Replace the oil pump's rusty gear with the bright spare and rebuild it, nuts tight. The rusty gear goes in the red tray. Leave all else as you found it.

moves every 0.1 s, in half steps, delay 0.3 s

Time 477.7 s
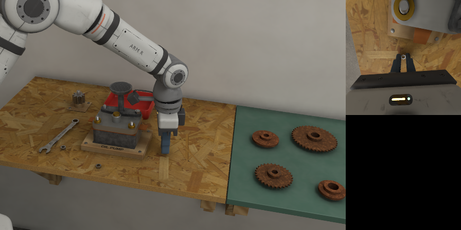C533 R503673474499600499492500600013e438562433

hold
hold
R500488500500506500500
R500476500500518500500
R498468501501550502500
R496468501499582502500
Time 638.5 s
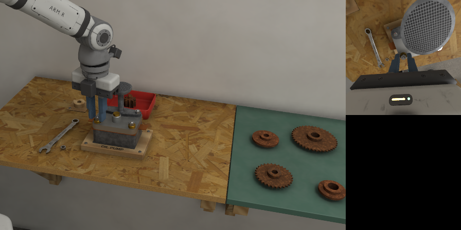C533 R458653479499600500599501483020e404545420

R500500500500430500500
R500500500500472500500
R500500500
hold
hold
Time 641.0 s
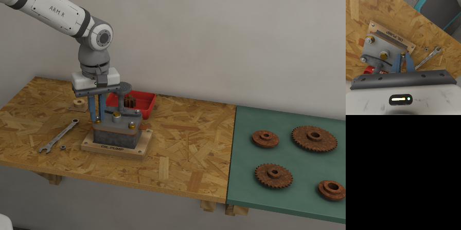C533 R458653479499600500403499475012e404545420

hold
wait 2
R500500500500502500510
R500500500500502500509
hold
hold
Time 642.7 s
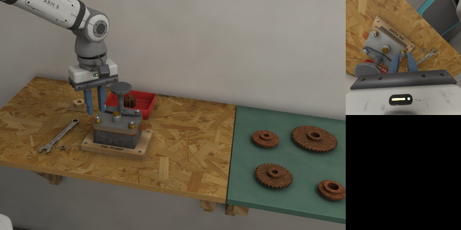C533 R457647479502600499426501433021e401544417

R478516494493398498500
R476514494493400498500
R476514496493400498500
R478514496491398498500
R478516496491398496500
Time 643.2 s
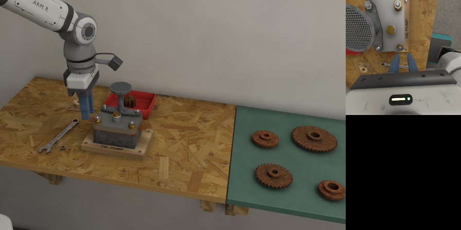C533 R451650477506600498508498400021e397544415

R476516494489400497500
R476514494489400499500
R476514494489400499500
R478514496487400499500
R478516494487398497500
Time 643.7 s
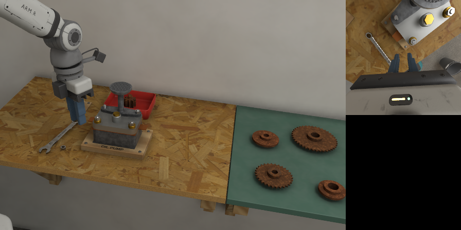C533 R445654476510599497583490445021e395543414

R478516496487400497500
R478516494485400498500
R480516495483400498500
R485520498484400500500
R489522497484402500500
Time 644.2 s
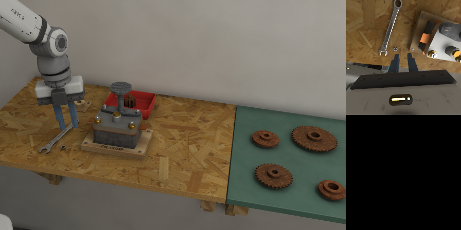C533 R439658474514599497594488532021e393543413

R493524498483402498500
R496524499485418500500
R498524501492448500500
R500518500496476499500
R500508500
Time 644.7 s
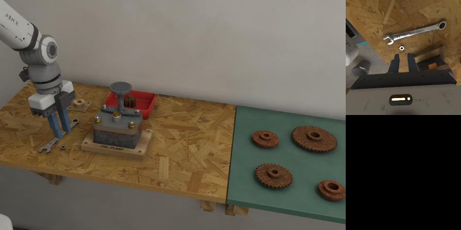C533 R436664474517598496534498594021e394543415

hold
hold
R498514499
R498528499
R498534501
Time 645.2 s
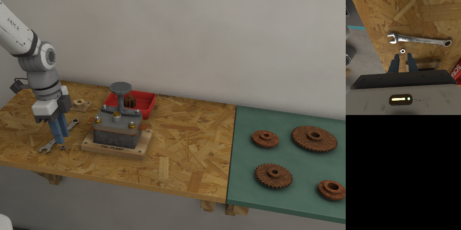C533 R436667474518598496518501598021e395544417

R500530500
R500518500
R500506500
hold
R500500500501500502489
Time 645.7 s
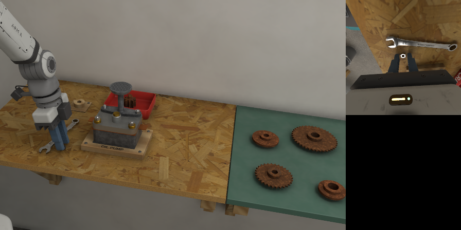C533 R436674474518598496518501598021e397545422

hold
hold
hold
hold
hold
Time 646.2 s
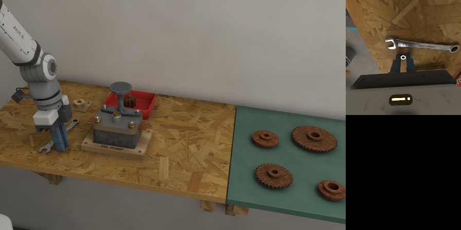C533 R436674474517598496518500598013e398545422

R500484500
R503464503
R519442516
R535428530
R549422542499500498500
R557424549
R560426552
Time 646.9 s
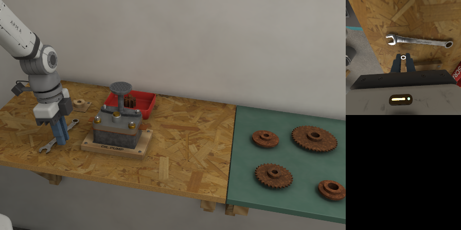C533 R438666476517598496518500598013e395544417

R562428553
R562436551
R558452546
R539486529500498500500
R517516510
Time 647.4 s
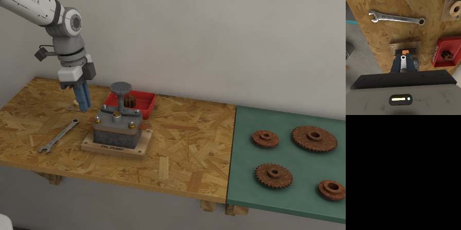C533 R453646489518598496518500598013e399545421

R504520501
R502508499
hold
hold
R502512499
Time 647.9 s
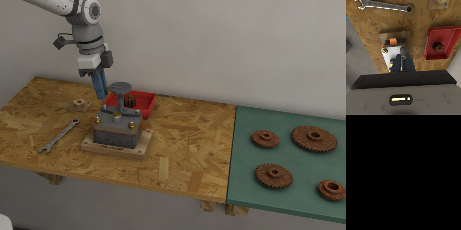C533 R460645494518598496517501599013e403546426

R504522499
R503528497
R502524499
R502518499
R500514500
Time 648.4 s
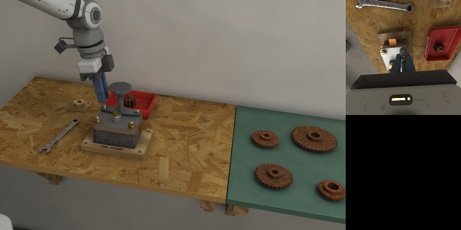C533 R461649494518598496517501599013e404547427

R500508500
hold
R500502500
hold
R500502500502508499500
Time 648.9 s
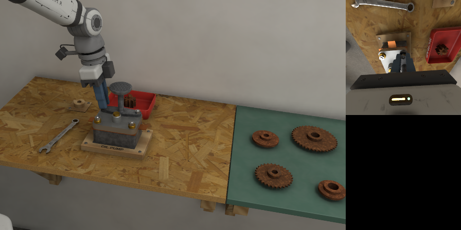C533 R461652493518598496517500599013e405547428

R500502500508544498500
R500502500516584498500
R500502500520606497500
R500500500522610496500
R500500500522610496500
R500500500522610496500
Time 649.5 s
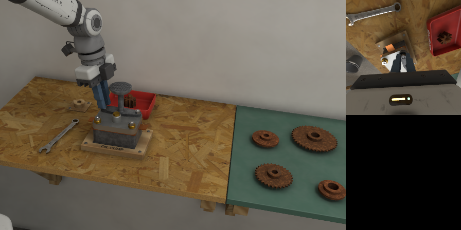C533 R461652493518598496562492578013e405547428

R500500500520610497500
R500500500520610497500
R500500500522610496500
R500500500522610496500
R500500500522610496500
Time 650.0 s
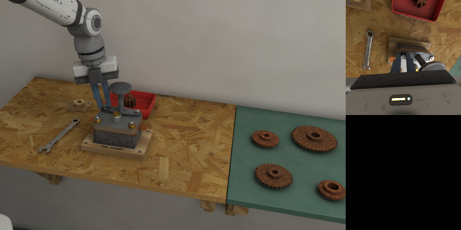C533 R461652494518598496598482490013e405548428

R500500500522610496500
R500500500522610496500
R500500500520610497500
R500502500520610497500
R500502500520610497500
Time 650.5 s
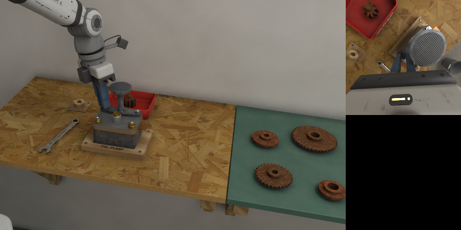C533 R461652493518598497543489411013e405547428

R500502500522610496500
R500500500522610496500
R500500500522610496500
R500500500522610496500
R500500500522610496500
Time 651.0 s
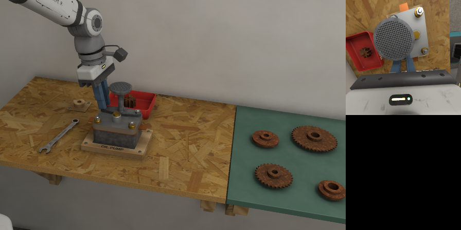C533 R461652493518598496449506414013e405548428

R500500500522606496500
R500500500517590495500
R500500500512566497507
R500500500506536498500
R500500500504514499500
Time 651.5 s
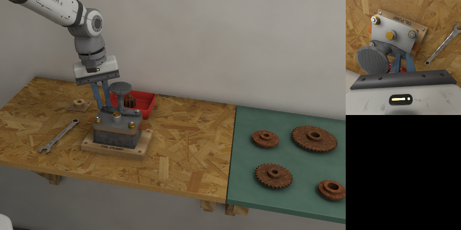C533 R461652493518598496402517492013e405547428

hold
R500500500500492500500
R500500500490452503500
R500498500482408503500
R500498500478384504500
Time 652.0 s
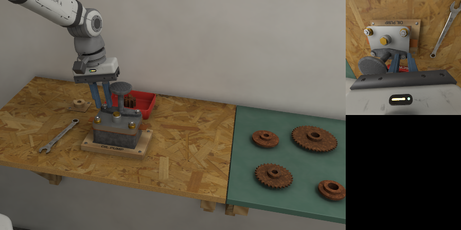C533 R461652493518598497402518507020e405547428

R500498500478380504500
R500500500478380504500
R500500500478380504500
R500500500476380504500
R500500500476382504500
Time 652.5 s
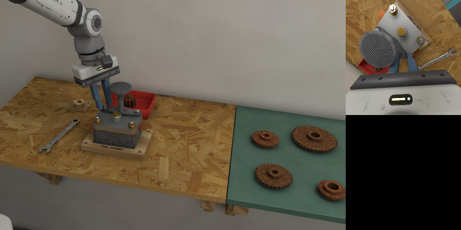C533 R461652494518598496438508422020e405547428

R500500500478380504500
R500500500478380504500
R500498500478380504500
R500500500476380504500
R500500500478380504500
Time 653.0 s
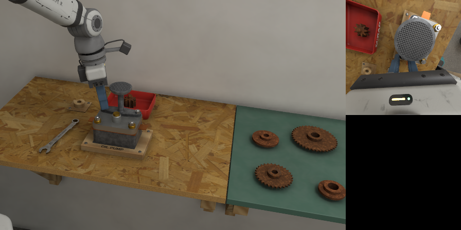C533 R461652493518598497540490409020e405547428

R500500500478380504500
R500498500478382502500
R500498500476382503500
R500500500476380504500
R500500500478380504500
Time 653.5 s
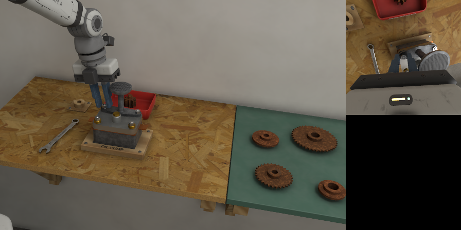C533 R461652494518598497598482494020e405547428

R500500500478380504500
R499498498478380504500
R500500500476380504500
R500500500478380504500
R500500500478380504500
